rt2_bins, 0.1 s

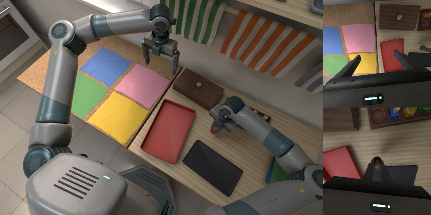R 549 -241 876, -1 0 -100, -37 -93 0, 21. L 633 118 1095, 0 0 -100, 0 -100 0, 128. Base. Camera 151 -128 1779, 39 19 -90, 44 -90 -1

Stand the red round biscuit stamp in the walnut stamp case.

0 143 124 128 128 128 127 223 128 128 128 128 128 128 0 128 128 128
